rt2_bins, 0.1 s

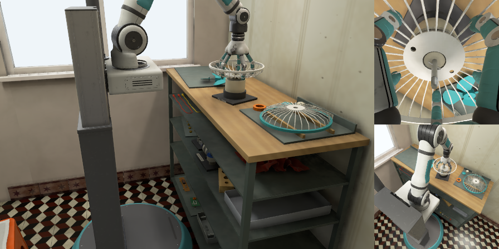R 548 88 1025, 1 4 -100, -2 100 4, 137, tips 0 -80 146, 72 -20 147, 43 59 147, -45 61 146, -72 -20 148. Base. Camera -49 -1188 1359, 25 88 -40, 96 -27 0

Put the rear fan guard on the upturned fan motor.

0 128 128 126 128 128 128 36 128 128 128 128 128 128 128 128 128 128 128 128 128 128 128 128 128 128
